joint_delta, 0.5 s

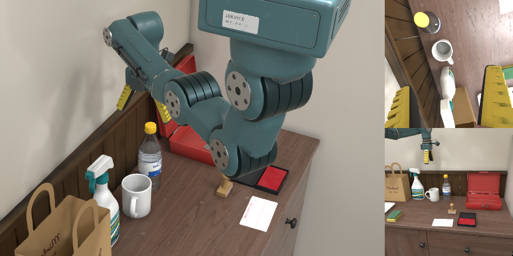R joints -55 16 65 17 0 -97 55, 331 373 1125, 0 0 -100, 0 -100 0, 92. Torso joints 541. Base. Camera -839 -200 1995, 77 29 -57, 39 -92 5

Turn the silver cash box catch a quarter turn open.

R500501500500501500500500 B652496500
